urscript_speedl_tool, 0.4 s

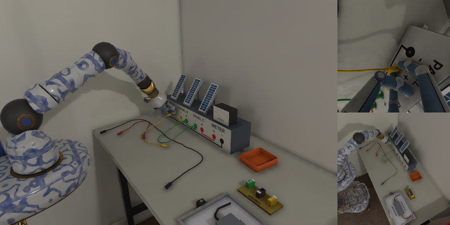R -30 532 1220, 47 84 25, 76 -54 37, 29, tips 0 28 101, 15 10 147, -19 10 146. Base. Camera 579, -3 40 92, 100 7 0

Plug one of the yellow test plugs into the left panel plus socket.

speedl(in_tool([-0.008, -0.049, -0.027, -0.21, 0.09, -0.12]), a=5)
rq_move(193)
set_thumb([0.000, 0.000, 0.003])
set_index([0.018, -0.005, -0.005])
set_middle([0.000, 0.000, 0.000])
set_base([0.000, 0.000, 0.000])
